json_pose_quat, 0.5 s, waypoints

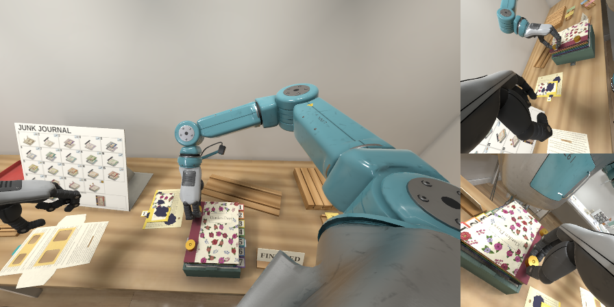R 399 -169 118, 0 -1 -100, -68 73 -1, 16, tips 13 31 124, 23 62 125, 6 62 124. L 549 101 202, 0 0 -100, -1 100 0, 20, tips 17 -22 106, 17 -71 108, 6 -43 74. Base. Head -43 40. Camera 136 -58 559, 56 -52 -65, -68 -73 0
{"right": {"position": [0.399, -0.169, 0.118], "rotation": [0.003, 0.366, -0.931, 0.004], "gripper": 0.016, "thumb": [0.013, 0.031, 0.124], "index": [0.023, 0.062, 0.125], "middle": [0.006, 0.062, 0.124]}, "left": {"position": [0.549, 0.101, 0.202], "rotation": [0.001, 0.004, -1.000, 0.000], "gripper": 0.020, "thumb": [0.017, -0.022, 0.106], "index": [0.017, -0.071, 0.108], "middle": [0.006, -0.043, 0.074]}, "base": [0.000, 0.000, 0.000], "head": [-0.750, 0.701]}

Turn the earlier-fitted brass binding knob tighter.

{"right": {"position": [0.399, -0.169, 0.119], "rotation": [0.001, 0.283, -0.959, 0.003], "gripper": 0.002, "thumb": [0.019, 0.059, 0.112], "index": [0.021, 0.051, 0.121], "middle": [0.006, 0.049, 0.119]}, "left": {"position": [0.548, 0.102, 0.202], "thumb": [0.017, -0.022, 0.107], "middle": [0.006, -0.044, 0.074]}, "head": [-0.749, 0.701]}
